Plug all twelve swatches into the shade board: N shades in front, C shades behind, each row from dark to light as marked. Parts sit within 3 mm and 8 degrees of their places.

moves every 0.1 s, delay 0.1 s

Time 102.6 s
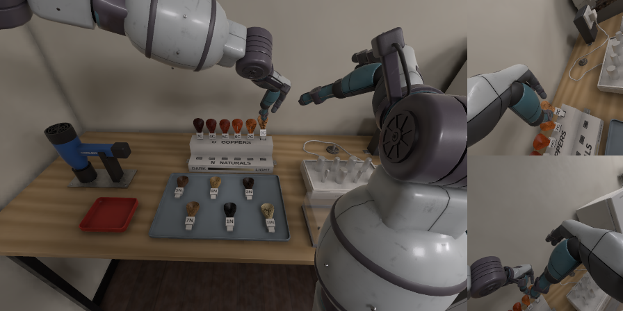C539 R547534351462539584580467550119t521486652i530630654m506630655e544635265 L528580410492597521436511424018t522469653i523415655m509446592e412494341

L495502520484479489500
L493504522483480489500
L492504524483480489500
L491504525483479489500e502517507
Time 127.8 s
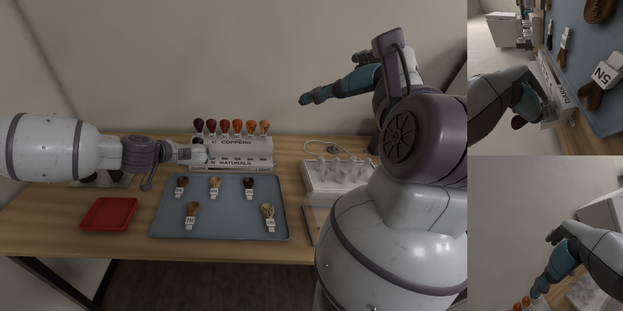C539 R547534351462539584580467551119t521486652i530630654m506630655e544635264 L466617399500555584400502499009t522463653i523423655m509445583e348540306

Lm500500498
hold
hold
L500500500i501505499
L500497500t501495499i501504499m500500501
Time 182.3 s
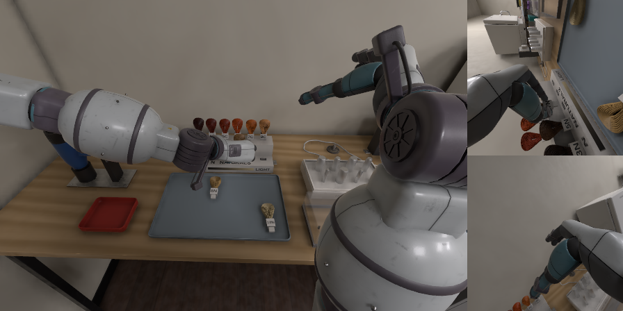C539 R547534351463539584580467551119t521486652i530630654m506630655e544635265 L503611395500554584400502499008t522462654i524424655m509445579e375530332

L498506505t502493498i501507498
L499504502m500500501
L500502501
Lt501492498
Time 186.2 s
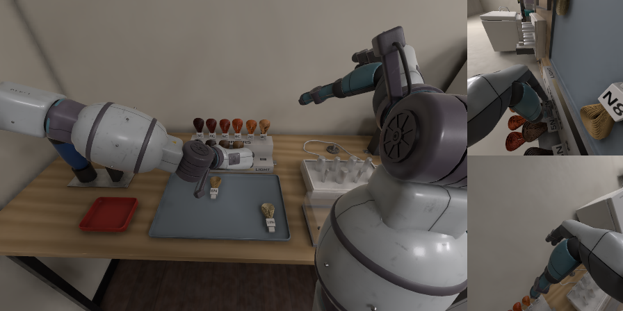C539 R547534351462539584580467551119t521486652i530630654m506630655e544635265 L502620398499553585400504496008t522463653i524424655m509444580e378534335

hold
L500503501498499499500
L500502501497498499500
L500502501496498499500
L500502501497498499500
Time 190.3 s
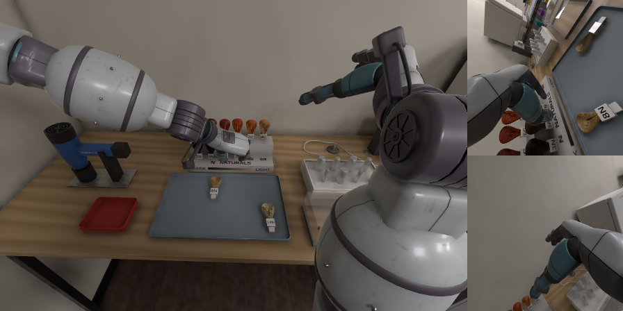C539 R547534351462539584580467551119t521486652i530630654m506630655e544635265 L498612387499587550400502493019t522470654i523415655m509446592e380506330

L492497494489500501500e526454495
L493498493489501501500
L492497496490500500500
L492496499491499500500e565439493
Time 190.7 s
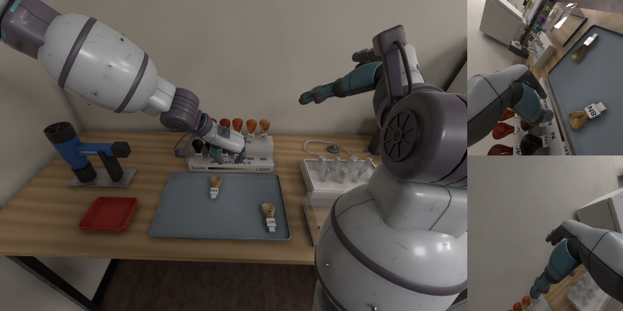C539 R547534350462539584580467550119t521486652i530630654m506630655e544634265 L495611383499593536400501495019t522470654i523415655m509446593e391487328

L492497497491500501500e559452493
L493499495490501501500e535475496
L492501495490501501500e515492499
L491502495490501501500e509496500
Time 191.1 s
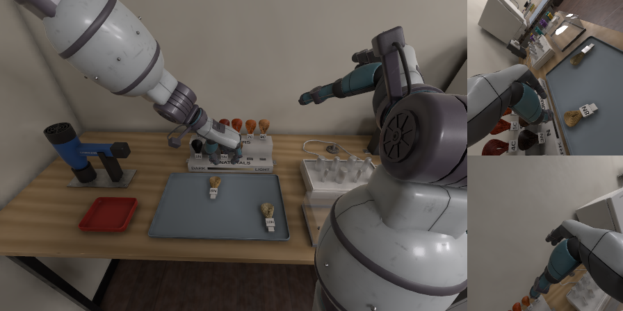C539 R547534351462538584580468550119t521486652i530630654m506630655e543635265 L492610382500597524400501495019t522470654i523415655m509446593e410469326

L492501495490501501500e508496500
L493500495490500501500e506499501
L488503491484501500500e506504505
L479509485474502500500e507513512
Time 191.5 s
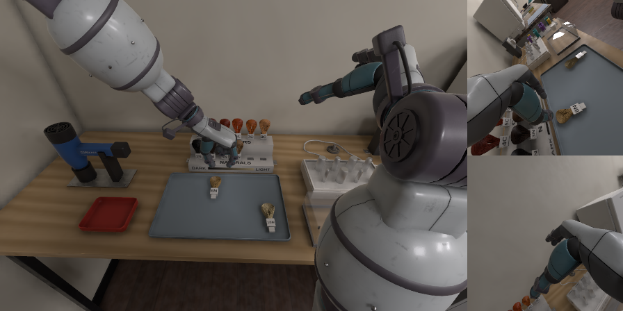C539 R547534351462539584580467550119t521486652i530630654m506630655e544635265 L488610379499600509400500496019t522470654i523415655m509446593e413468326

L475514484468503500500e502527520
L479518488467503501500e495542526
L487519493473503501500e492545525
L494518496482502501500e492539520
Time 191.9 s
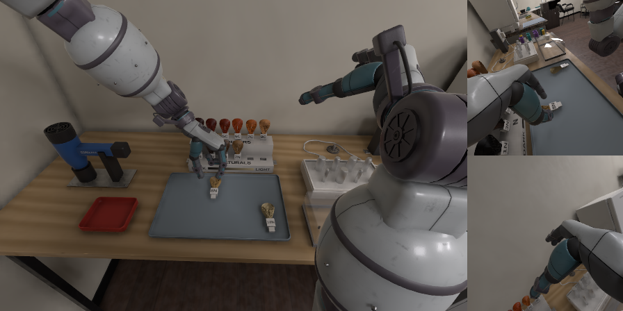C539 R547534350462539584580467551119t521486652i530630654m506630655e544634265 L480616371498594467400499501019t522470654i523415655m509446593e413478333

L500513498491501500500e492527512
L503509498e493517506
L503505499e494509502
Le496503500
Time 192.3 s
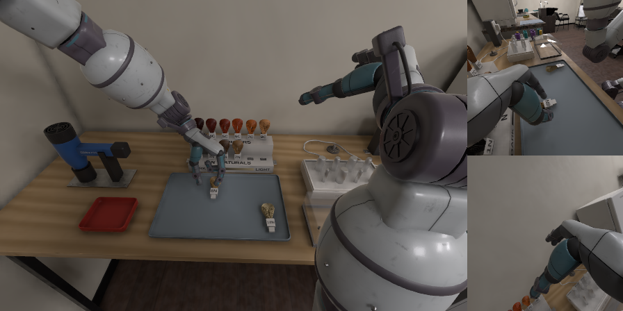C539 R547534351462539584580467551119t521486652i530630654m506630655e544635265 L479621369498590456400499503019t522470654i523415655m509446593e410491339

hold
L500501500
hold
L503502499
L506505497500499500500e499505502
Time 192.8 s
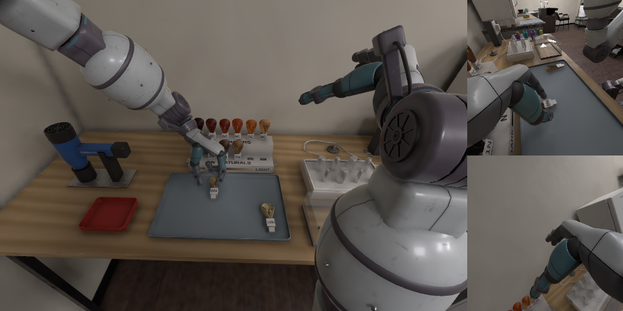C539 R547534351462539584580467551119t521486652i530630654m506630655e544635265 L480621369498590456400499503019t522470654i523415655m509446593e409492339

L508507496e498508503
L508508497e495510503
L506508498e495511503
L503510499e494512503
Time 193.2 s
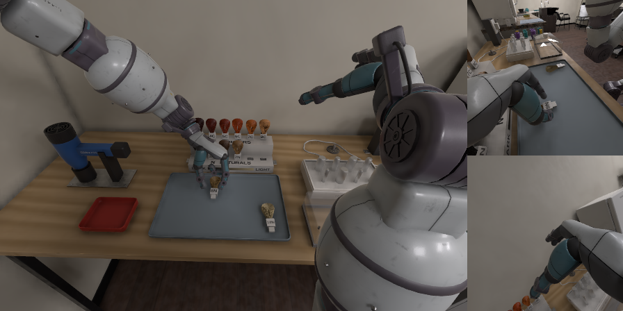C539 R547534351462539584580467551119t521486652i530630654m506630655e544635265 L483624368498590456400499502019t522470654i523415655m509446593e408494340

L501509500e492512502
L500508500e492510501
L499507500e493510501
L500504500e493507500
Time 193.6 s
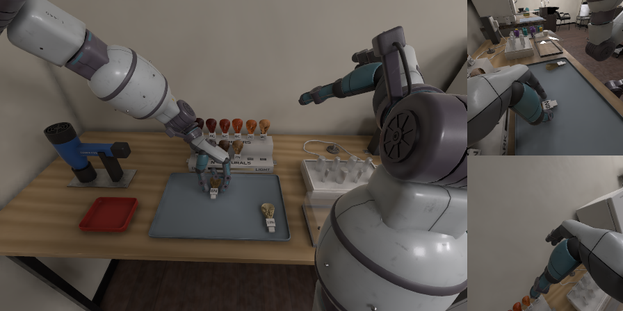C539 R547534351462539584580467551119t521486652i530630654m506630655e544635265 L483628368498590456400499502019t522470654i523415655m509446593e406499341

L500504500t499500499e493507500
Le496504500
Lt498499499i499499500
hold
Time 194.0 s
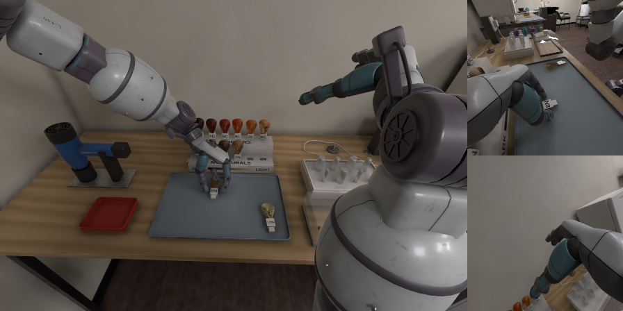C539 R547534351462539584580467551119t521486652i530630654m506630655e544635265 L483628368498590456400499502019t522470653i523415655m509446593e403501341

hold
Lt499497500i500503500
Lt499496500i500504500
hold
Lt499496500i500505500
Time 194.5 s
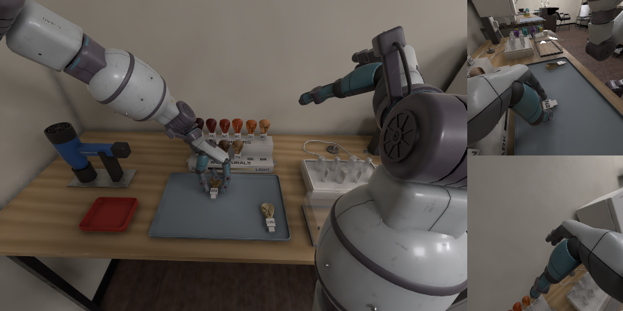C539 R547534351462539584580467551119t521486652i530630654m506630655e544635265 L483628368499590456400499502016t522468653i523417655m509446593e403501341

Lt499496500i500505500
Lt499496500i500506500
Lt499496500i500506500
Lt499495500i501506500
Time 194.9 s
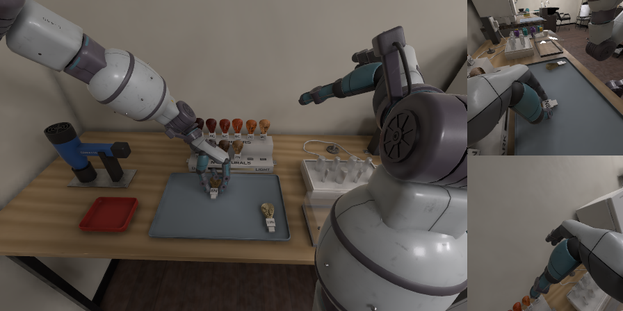C539 R547534351462539584580467551119t521486652i530630654m506630655e544635265 L483628368499590456400499502011t522465653i523421655m509446593e403501341

Lt499499499i500503499
Lt500495499i501507498m500500498
Lt500490497i502512496m500501496
Lt500487497i502514496
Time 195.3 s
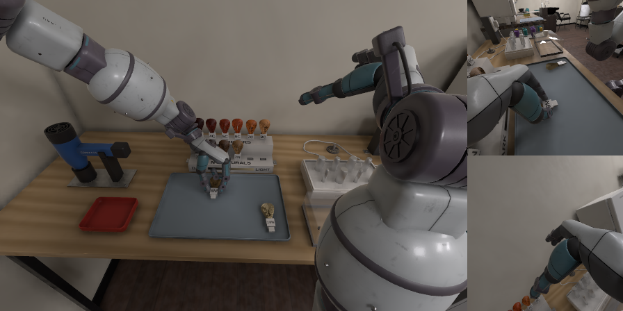C539 R547534351462539584580467551119t521486652i530630654m506630655e544635265 L483628368499590456400499502009t522464653i524423655m509446592e403501341

Lm500500496
Lt500487497m500500496
Lm500500496
Lm500500496
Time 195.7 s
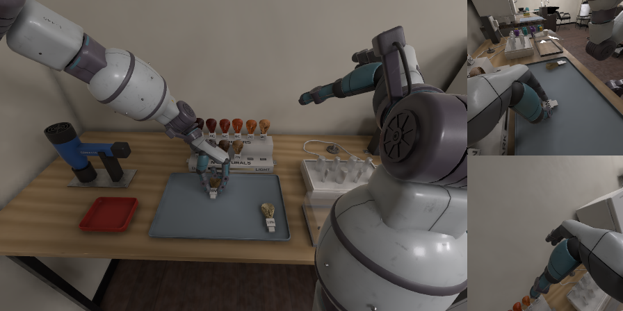C539 R547534351462539584580467551119t521486652i530630654m506630655e544635265 L483628368498590456400499502008t522463653i524424655m509446587e404501341

hold
Lm500500496
hold
Lm500500497
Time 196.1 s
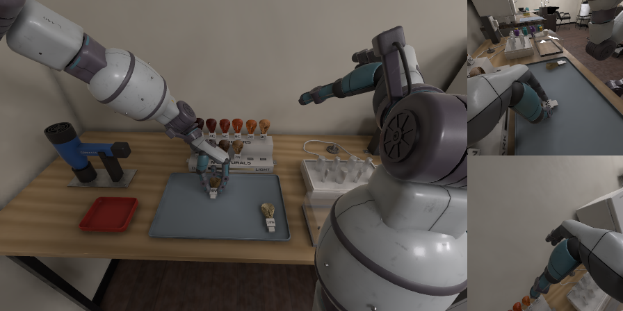C539 R547534351462539584580467551119t521486652i530630654m506630655e544635265 L483628368498590456400499502008t522463653i524424655m509446582e404501341

Lm500499498
hold
Lm500498498
L500500499
L499496499
L500490499501500500500
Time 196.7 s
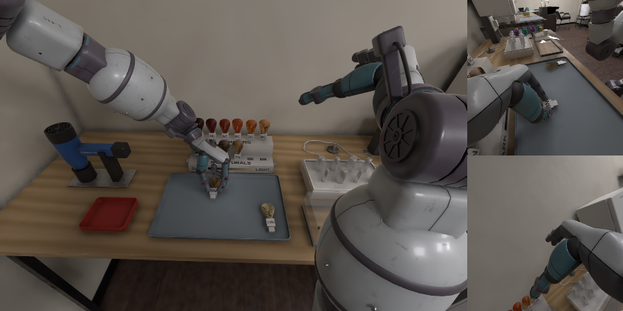C539 R547534351462539584580467551119t521486652i530630654m506630655e544635265 L483628368498590456400499502009t522463653i524424655m509444579e404501341

L500483500503500500500t502491498i502509498
L504479501510500499500t502494499i501505499
L509478502519500499500m500501501
L517477505527499500500i500506498
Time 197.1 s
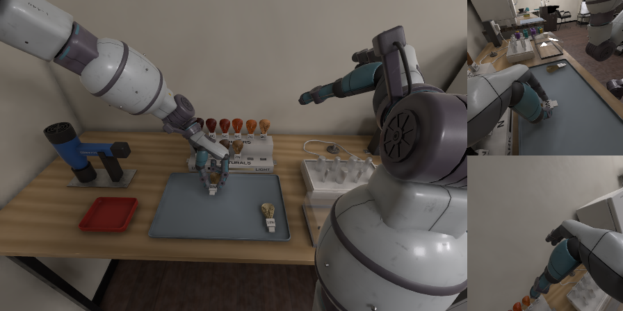C539 R547534351462539584580467551119t521486652i530630654m506630655e544635264 L484622368499592462400499502009t521463653i524424655m509444578e401495337

L524477508533499500500t501493498
L529481511536499499500t501491498i501508498
L531486514536499499500t501490497
L530492516536499499500t502489497i502510497
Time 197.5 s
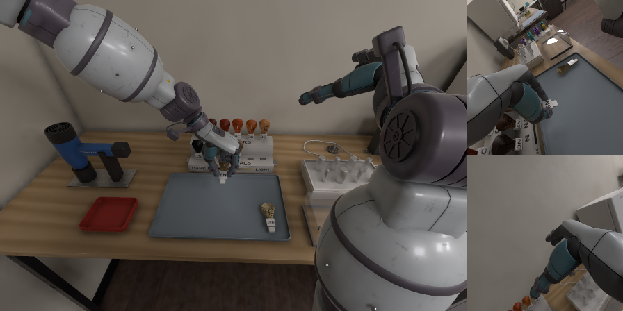C539 R547534351462538584580467550119t521486652i530630654m506630655e544635265 L493613374499600505400499500009t522463653i524424655m509445579e401480330

L530497518537500499500t502488497i502512497
L530500519538500499500t502487497i502513496e531501512
L531502520537500499500m500499499e523522522
L526504521535499499500e511539527
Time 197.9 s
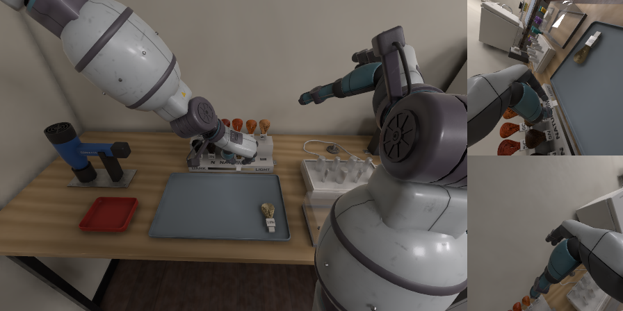C539 R547534351463539584580467550119t521486652i530630654m506630655e544635265 L506610384499584555400500498008t522463653i524424655m509445579e414474331

L521505520531499499500e502550528
L513506518523500499500e493549523
L506506517514500499500e486540515
L501508515e484532509
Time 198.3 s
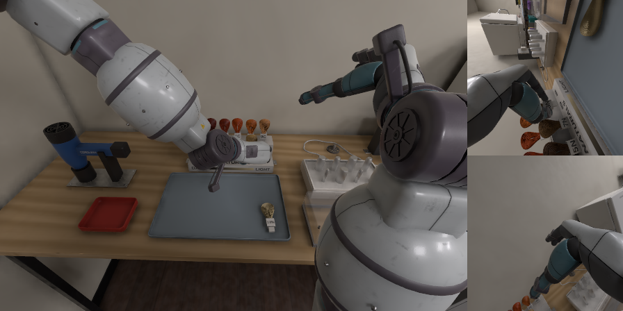C539 R547534350463539584580467551119t521486652i530630654m506630655e544634265 L514610393498554584400501497009t522463653i524425655m509444578e416491340

L497510512e484525505
L498506508t502489497i501510497e487519503
L499506503t502493498i501506498e489515502
Lt502494499i501505499m500501501e491512501
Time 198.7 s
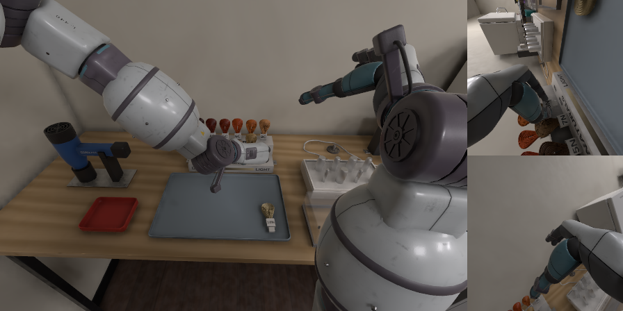C539 R547534351462539584580467551119t521486652i530630654m506630655e544635265 L514613398498550587400502497009t522463653i524425655m509444578e411501343

L500502500e490510500
L500500500501501500500m500501502e493508500
Li500506498
hold
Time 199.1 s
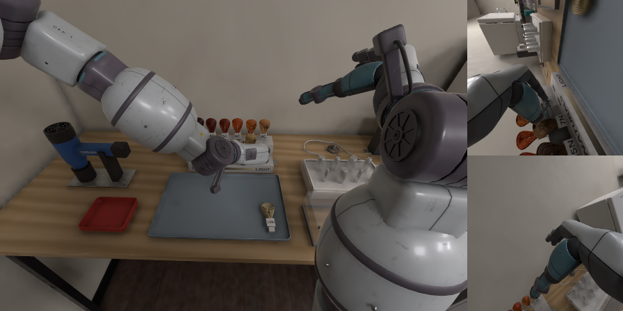C539 R547534350462539584580467551119t521486652i530630654m506630655e544634265 L514614398498549587400502497009t523463653i524424655m509445579e407505343

hold
hold
L501502499502499500500
L502503497506498500500t500494498i500505499m500500501e503513505
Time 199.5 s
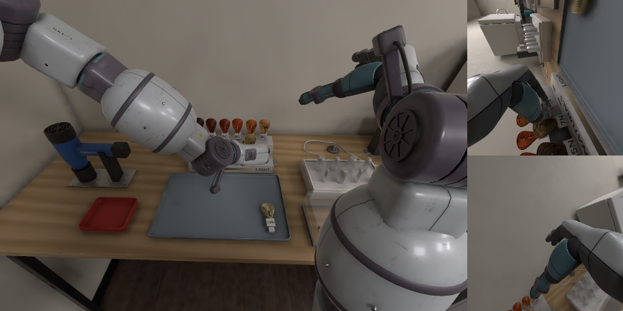C539 R547534351462539584580467551119t521486652i530630654m506630655e544635265 L514614398499549587400502498009t523464654i524424655m509445580e407505343

L503504497506499500500e500519505
L501504498t500495499m500500502e494516502
L500503500501500500500e495510501
Le499506501
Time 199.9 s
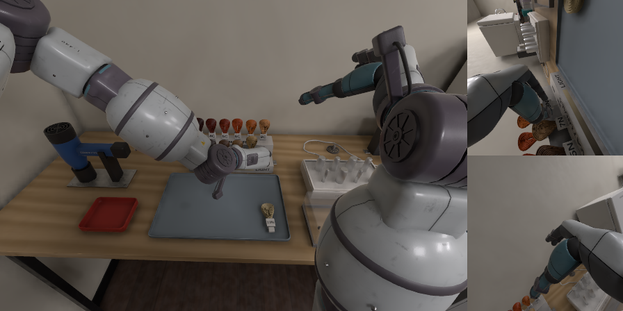C539 R547534350462539584580467551119t521486652i530630654m506630655e544634265 L515615398497543590400502496009t523463653i523423655m509445581e406511345

L501501500i501504499
hold
L500503500
L500502501e495507500
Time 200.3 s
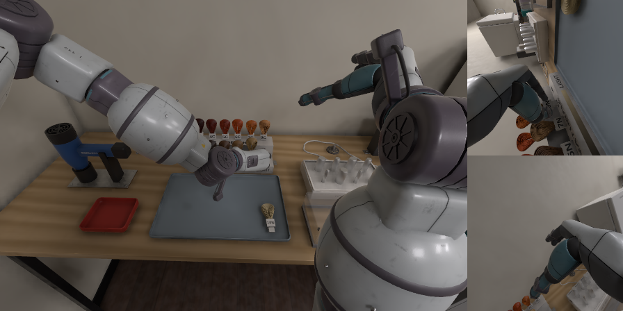C539 R547535351462539584580467551119t521486652i530630654m506630655e544635264 L515616398497543590400502496009t523463653i524423655m509445582e406513345

L500502500e490511499
Le491512499
L500501500m500500501
hold
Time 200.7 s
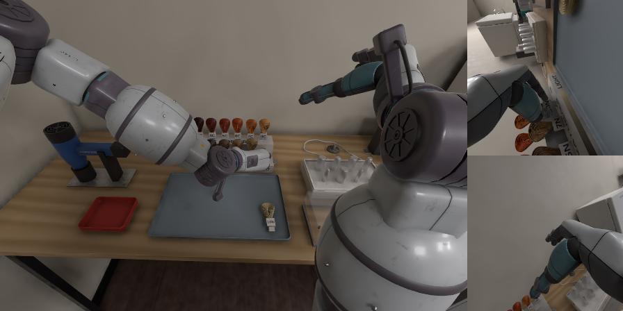C539 R547534350462539584580468551119t521486652i530630654m506630655e544634265 L515616397497544590400501496009t522463653i524423655m509445582e404516345

hold
hold
hold
L500502500
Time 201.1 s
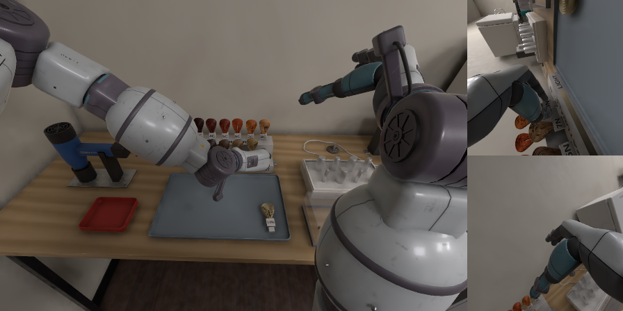C539 R547534351462539584580467551119t521486652i530630654m506630655e544635265 L515617398497543590400502496009t522463653i524423655m509445583e403516345

L500504500
L500505500500500499500
L500506501t502495499i500506499
L499506501500500499500t503494498i500506498m500500499
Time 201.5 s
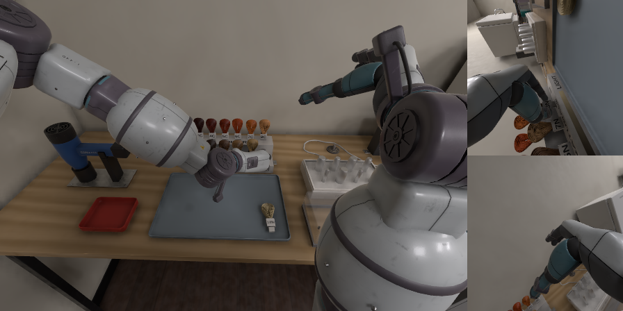C539 R547534351462539584580467551119t521486652i530630654m506630655e544635265 L515617397497543590400502496009t521463653i524423655m509445583e403517345

L499506501t504493498i501507498m500500498
L500506501500499499500t503491498i501508498m500499497
L500506501i501509498m500499497
Lt502490498
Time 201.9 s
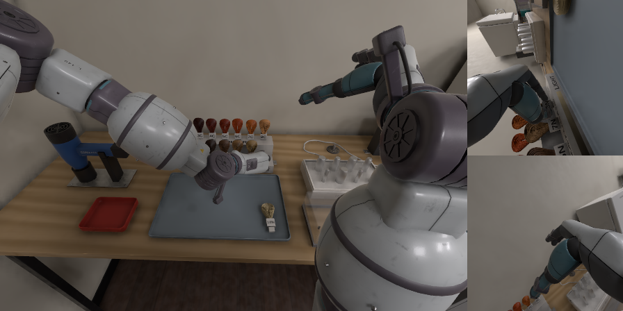C539 R547534351462539584580467551119t521486652i530630654m506630655e544635265 L515619398497543590400503495009t522463653i524424655m509445581e403519346

Lt503490498i501509497
Lm500500499
hold
hold
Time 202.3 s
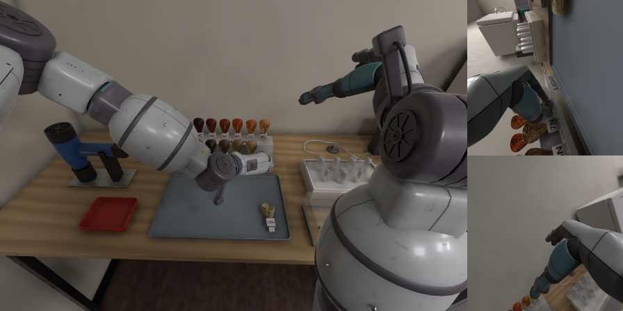C539 R547534351462539584580467551119t521486652i530630654m506630655e544635265 L515620398497543590400504495009t522463653i524424655m509444579e404520346

L500502500499500500500
L500502501498500500500
L500502501497500499500
L501502501497501499500
hold
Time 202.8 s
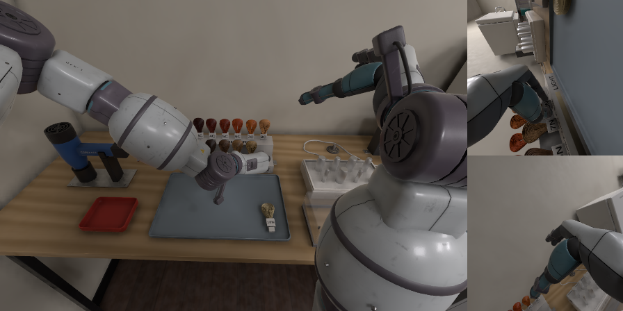C539 R547534351462539584580467551119t521486652i530630654m506630655e544635265 L515620398497545589400504495009t522463653i524424655m509444579e403520346

L500502501498500500500
hold
hold
hold
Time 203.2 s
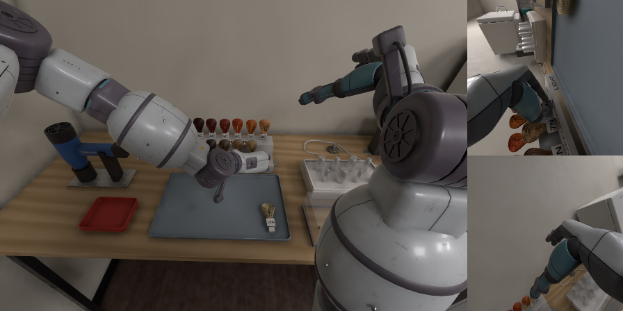C539 R547534351462539584580467551119t521486652i530630654m506630655e544635265 L515620398498546589400504495009t522463653i524424655m509444579e403519345

L501503500e496507500
Le487518498
Le483524497
Re500501501 Le483525496
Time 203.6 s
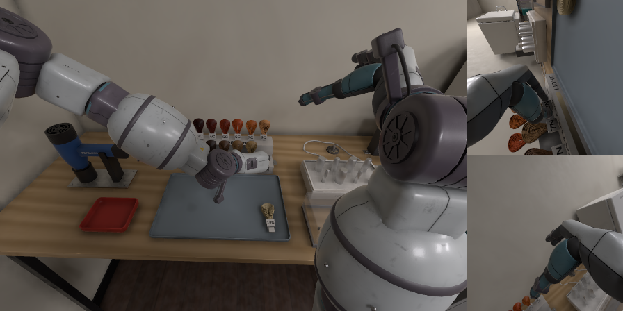C539 R547534351462538584580467550119t521486652i530630654m506630655e544635265 L515620398497547588400504495009t522464653i524425655m509444579e400522345

Re500498498 L501500501e484522496
Le484525495
Le486524495
Le488523495
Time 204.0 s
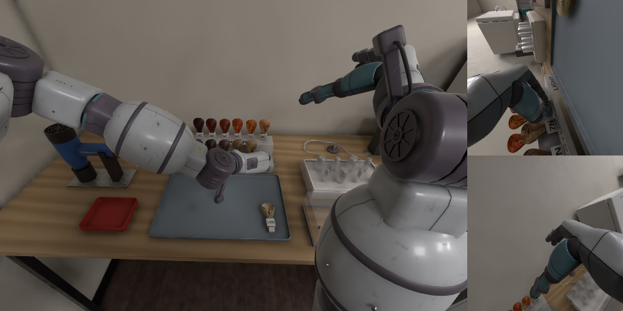C539 R547534351462539584580467551119t521486652i530630654m506630655e544635265 L515620398497547588400504495009t522463653i524425655m509444579e394532343

L501500501t502493498i500505499e489520495
L501499500t500498500i500501500
L501498500t500501500i500499500
hold
